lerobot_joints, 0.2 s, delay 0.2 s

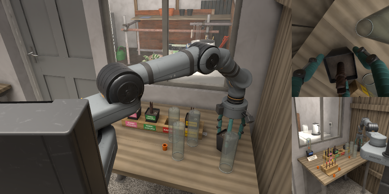R joints 50 8 79 52 -15 57 -141, 421 -532 78, 0 0 -100, -93 37 0, 85. Torso joints 884. Base. Camera -339 -234 723, 87 8 -48, 6 -100 -5
{"j1.pos": 49.8, "j2.pos": 8.0, "j3.pos": 79.4, "j4.pos": 51.7, "j5.pos": -15.1, "j6.pos": 57.1, "j7.pos": -141.1, "grip.pos": 67, "t1.pos": 884.3, "forward.pos": 0.0, "left.pos": 0.0, "turn_left.pos": 0.0}

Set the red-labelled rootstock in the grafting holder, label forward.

{"j1.pos": 49.8, "j2.pos": 8.1, "j3.pos": 79.4, "j4.pos": 51.8, "j5.pos": -15.0, "j6.pos": 56.9, "j7.pos": -141.1, "grip.pos": 61, "t1.pos": 884.3, "forward.pos": 0.0, "left.pos": 0.2, "turn_left.pos": 0.0}
